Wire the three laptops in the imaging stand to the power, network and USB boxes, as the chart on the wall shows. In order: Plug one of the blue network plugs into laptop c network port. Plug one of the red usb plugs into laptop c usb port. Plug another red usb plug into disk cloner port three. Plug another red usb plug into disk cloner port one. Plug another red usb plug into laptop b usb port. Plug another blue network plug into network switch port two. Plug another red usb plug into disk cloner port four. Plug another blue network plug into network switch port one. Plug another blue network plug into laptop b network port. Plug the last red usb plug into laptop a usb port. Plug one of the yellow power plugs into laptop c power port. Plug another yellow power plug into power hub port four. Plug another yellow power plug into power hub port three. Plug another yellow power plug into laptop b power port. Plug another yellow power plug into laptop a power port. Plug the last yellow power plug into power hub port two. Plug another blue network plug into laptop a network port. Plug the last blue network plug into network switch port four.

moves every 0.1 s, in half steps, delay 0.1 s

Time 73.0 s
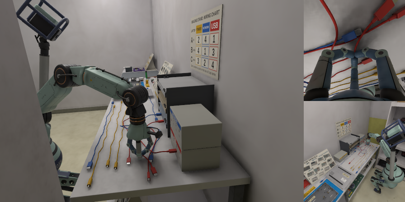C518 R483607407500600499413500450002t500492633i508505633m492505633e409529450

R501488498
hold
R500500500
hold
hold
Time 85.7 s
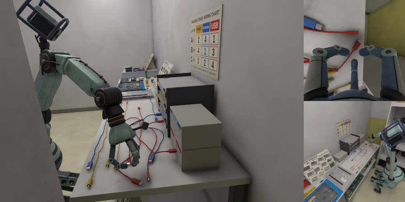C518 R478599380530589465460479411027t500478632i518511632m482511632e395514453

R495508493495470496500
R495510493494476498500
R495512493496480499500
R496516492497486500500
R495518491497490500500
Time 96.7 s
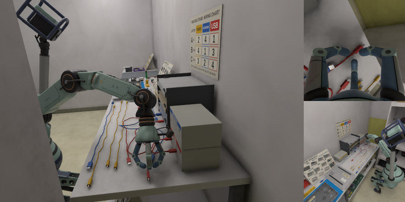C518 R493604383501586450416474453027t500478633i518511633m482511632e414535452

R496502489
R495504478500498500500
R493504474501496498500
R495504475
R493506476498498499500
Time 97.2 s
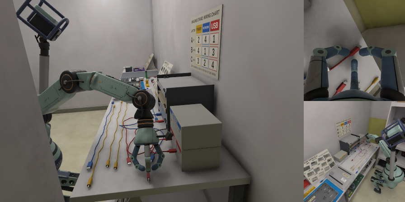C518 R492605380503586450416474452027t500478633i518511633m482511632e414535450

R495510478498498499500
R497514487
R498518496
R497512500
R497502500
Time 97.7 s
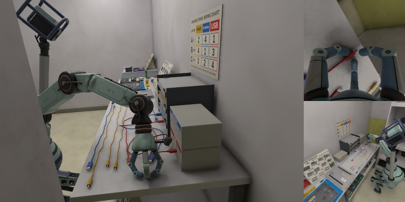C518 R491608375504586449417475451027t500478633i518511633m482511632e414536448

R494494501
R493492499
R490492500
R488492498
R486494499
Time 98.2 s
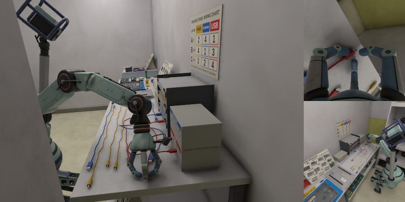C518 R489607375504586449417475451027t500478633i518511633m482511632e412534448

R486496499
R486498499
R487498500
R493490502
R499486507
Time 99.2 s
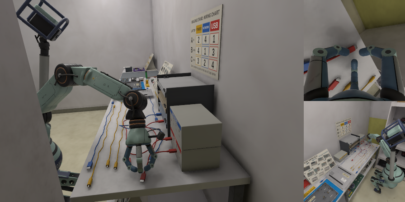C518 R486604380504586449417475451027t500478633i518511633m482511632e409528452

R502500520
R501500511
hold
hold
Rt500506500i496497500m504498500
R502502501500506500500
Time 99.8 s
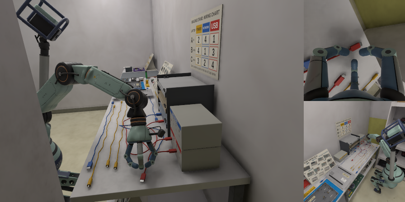C518 R486604383504586449417475451027t500478633i518511633m482511632e409527454

R504504501500514500500t500505500i495497500m504498500
R506506499502518501500t500500499i498499499m502499499
R507506498502518501500t500502498i495497497m504497497
R507504498500518500500t500500499i498499498m502499499
R505504497500518500500t500503499i495497498m504497498
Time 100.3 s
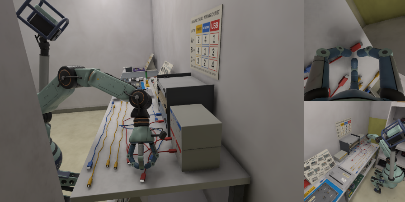C518 R487605383498587450412475461015t500484632i513507632m486508632e412532452

R504508498500514500500t500505498i494496496m506496497
R503510500500508500500t500499501i502501502m498501502
R500510500t500498502m497502503
R500510500
R500512500
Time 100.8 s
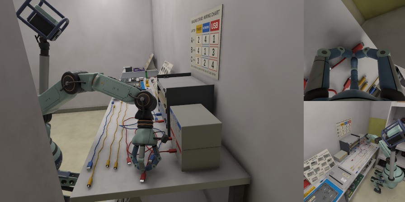C518 R488607383493587451408475470011t500486632i511506631m488506631e415537451

R500512500
R498512499
R500512500
R500508500
hold
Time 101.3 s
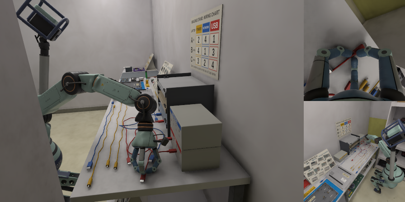C518 R488609383493587450408475470013t500485632i513507632m488508632e416538451

R498506499500500500500
hold
Rt500499501
Rt500504501i496498500m503497501
R501508498
R501510498t500504500i496498500m504497500
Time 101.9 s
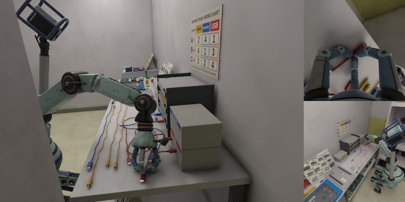C518 R488609383493587451408476470010t500487632i511506633m489507632e415537451

Rt500504500i496497500m504497500
Rt500505500i496497500m504497500
Rt500499500m500499500
R498510499t500499499i495497500
R498504499
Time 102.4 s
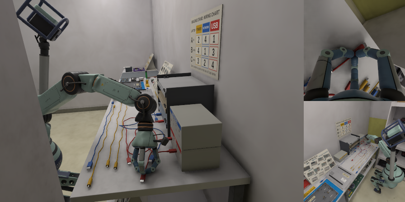C518 R488609383493586450408475470006t500490633i510506633m492505634e416538451

R500496500m500500499
R500486500t500503498i497499497m504498497
R500474500t500506497i495497495m508496495
R499466502t500506496i496497495m508495494
R500468503t500503498i499499499m505496497
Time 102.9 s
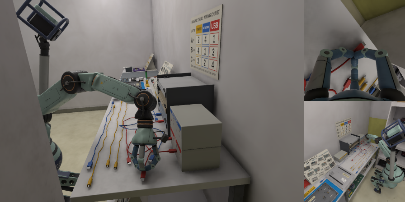C518 R488605383493587450408475470002t500490632i506504631m492506633e415537451

R502482501t500504498i498499499m506495496
R502496501t500505497i497498498m507495495
Rt500504498i498499499m506495496
Rt500505497i496498498m507495495
R499498502m507494494
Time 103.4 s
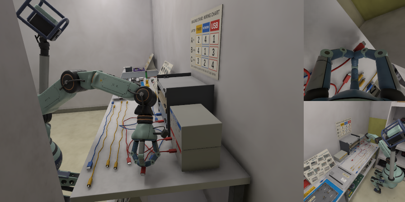C518 R488602384493587450408475470001t500490633i506503631m493506633e415536451

R500494513502496501500i496498497
R498488527504490501500m508494494
R496486533509484502500
R496484536510478503500
R497482542512472505500
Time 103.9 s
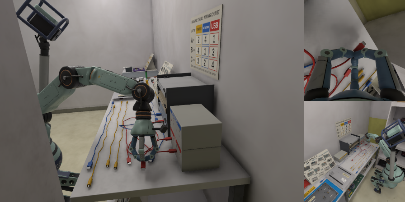C518 R487600389496588454411475461001t500490633i506503631m493506634e412531454

R496480549513470503500
R496478551513466500500
R496478551513466500500t500507496i495497496m509494493
R495478553513466500500t500507495i494497495m510493492
R495478553511464499500t500508495i493497495
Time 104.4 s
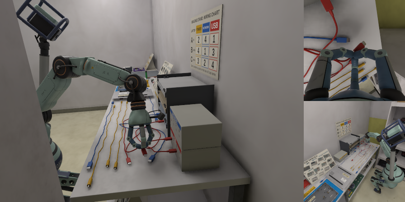C518 R487594403507593464428480434001t500491633i506503631m493506634e405520459

R495476553511464496500
R495478553509464495500
R495480553507464495500i493496495
R495480556507464495500
R498480556505464494500
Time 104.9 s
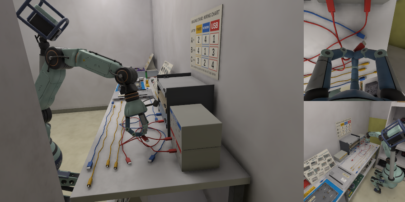C518 R486588418521595475454487412001t500491633i506503631m493506634e396511465

R501480555504464493500
R501482558504464493500
R500482557505464491500
R503484557503464490500
R504484558500464490500
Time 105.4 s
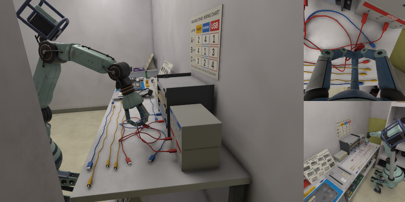C518 R486583434534593488486492401001t500491633i506503631m493506634e387504471

R504486558499466489500
R506486559497466487500
R506486559497464487500
R505488556497466487500
R507488555496468486500
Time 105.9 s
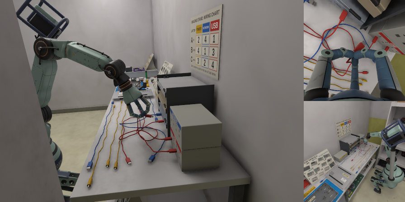C518 R488580450546589499518489402001t500491633i506503631m493506634e380500475

R508488553495470488500
R512490549496472489500
R514492543496476489500t500507495i494497496
R519494537498482490500t500506496i496498497m508494494
R526496532499486492500
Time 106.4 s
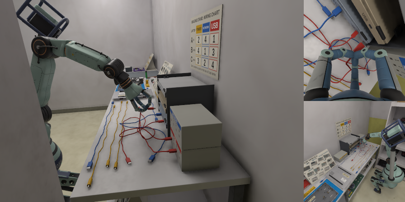C518 R491577463555583508540482410001t500491633i506503631m493506634e376498477

R530500520501492496500
R528502510500496497500
R517502504
hold
hold
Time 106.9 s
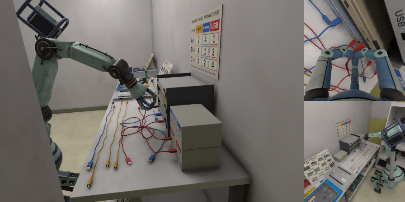C518 R497577467557581510544480413001t500491633i506503631m493506634e380500477

hold
R503500500
R506498499
R510498500
R511498499500502500500
R511500499
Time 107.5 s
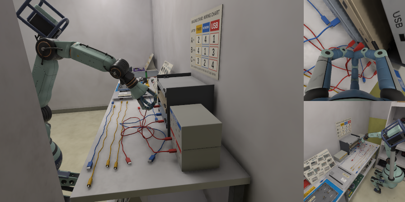C518 R499576467557581510544480413001t500491633i506503631m493506634e381500477

R508504499
R507506498
R505508497
R505506497
R506500502500504500500
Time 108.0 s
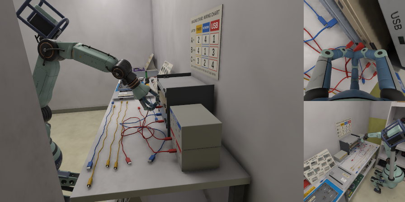C518 R501578467557581510544480412001t500491633i506503631m493506634e383501476

R506496505500508500500
R508496506500510500500
R511498506501510498500i494497496m509493492
R513500506t500507495i493496495m510492492
R514502501t500508495m511492491
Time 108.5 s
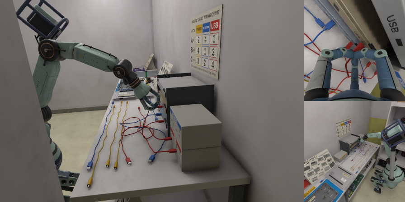C518 R502577468558581506538480409001t500491633i506503631m493506634e384502477

R516502500
R517502501
hold
hold
hold
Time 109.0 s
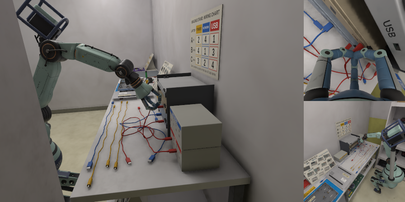C518 R504577468558581506537480409001t500490633i505502631m492505634e385503477

R494500501
R480496499t500503496i499500498m505497494
R463484495499500502500t500494499i507505500m496502497
R446468490t500487501i512507501m489505499
R439466473499504504500i512507502
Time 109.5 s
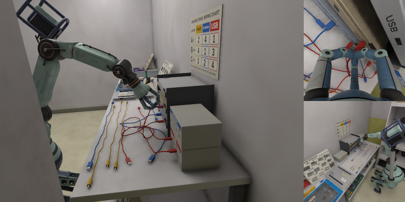C518 R500576467558581506537480409001t500491632i507504630m493504631e381500477

R438472456499508507500t500493500
R437480438497512510500
R439490426497514513500
R449502417497516516500
R463510407496518517500
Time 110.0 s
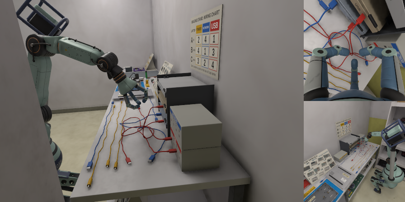C518 R483569454553585500531481407026t500479633i518510632m482511633e369495478

R482518402496518517500
R495522400497516516500
R502526400497516516500
R506530401497514516500
R514538408499512514500
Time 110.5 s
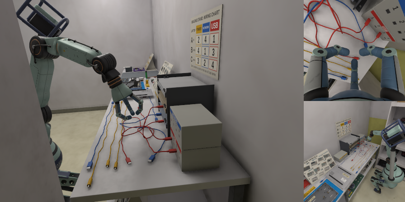C518 R478574428539591491519483403027t500478633i519511632m482511633e377499472

R520548413501510514500
R530558429501508514500
R537564445501504514500
R541566463503500513500
R539562478502498510500
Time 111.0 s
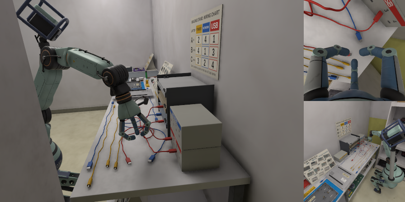C518 R484587407525596490514486402027t500478633i519511632m482511633e395512458

R537552489501496506500
R535544495499496504500
R527534499500496503500
R520526501
R512514502
